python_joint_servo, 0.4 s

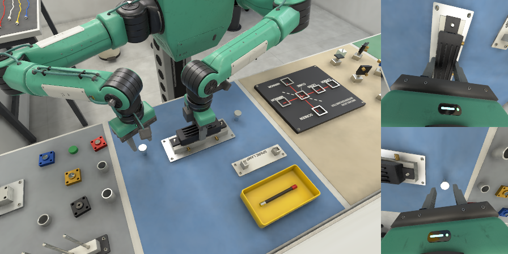R joints 83 83 -74 121 94 -98 30, 442 -432 72, 0 1 -100, 15 -99 -1, 43. L joints 102 -18 -98 69 -76 83 -15, 493 -258 53, 0 0 -100, 99 -17 0, 44. Torso joints 523. Base. Camera 832 -506 606, -52 33 -79, 55 83 -1
right.servo_j([1.450, 1.441, -1.292, 2.117, 1.640, -1.709, 0.524])
right.gripper.move(0.043)
left.servo_j([1.773, -0.310, -1.718, 1.205, -1.318, 1.449, -0.254])
left.gripper.move(0.044)
torso.move(0.523)
base.move(0.000, 0.000, 0.000)

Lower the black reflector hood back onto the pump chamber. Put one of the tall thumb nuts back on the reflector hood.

right.servo_j([1.431, 1.440, -1.269, 2.115, 1.644, -1.717, 0.051])
left.servo_j([1.786, -0.310, -1.705, 1.201, -1.308, 1.464, -0.256])
left.gripper.move(0.057)
